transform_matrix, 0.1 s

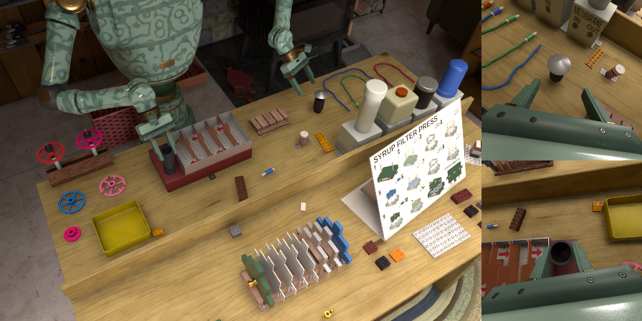R 469 -157 146, 59 7 -80, 14 -99 1, 39. L 378 456 105, 63 25 -73, 37 -93 0, 81. Base. Camera 1328 -373 1185, -54 31 -78, 48 87 1
right matrix: 0.792 0.139 0.595 0.469 0.120 -0.990 0.072 -0.157 0.599 0.015 -0.801 0.146; gripper: 0.039
left matrix: 0.681 0.373 0.631 0.378 0.275 -0.928 0.251 0.456 0.679 0.002 -0.734 0.105; gripper: 0.081
base: 0.000 0.000 0.000

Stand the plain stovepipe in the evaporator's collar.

right matrix: 0.791 0.140 0.595 0.469 0.120 -0.990 0.072 -0.157 0.599 0.015 -0.800 0.137; gripper: 0.034
left matrix: 0.681 0.373 0.630 0.377 0.275 -0.928 0.251 0.456 0.679 0.003 -0.734 0.105
